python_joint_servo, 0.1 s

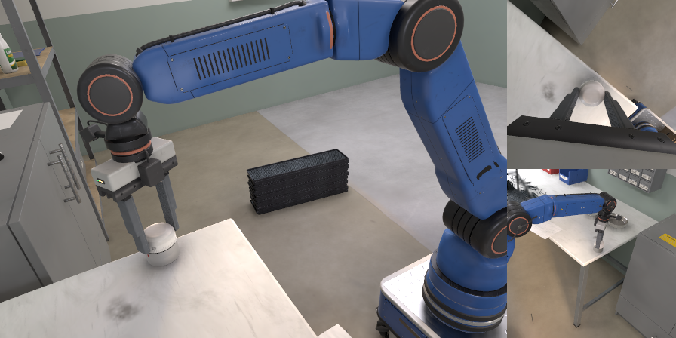R joints 10 26 71 0 83 49, 1037 -207 53, 0 0 -100, -86 -51 0, 61. Camera 1050 321 442, -33 -81 -49, -90 43 -10
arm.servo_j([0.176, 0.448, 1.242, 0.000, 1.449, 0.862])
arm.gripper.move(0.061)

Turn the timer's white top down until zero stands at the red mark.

arm.servo_j([0.174, 0.450, 1.263, -0.005, 1.422, 0.384])
arm.gripper.move(0.052)
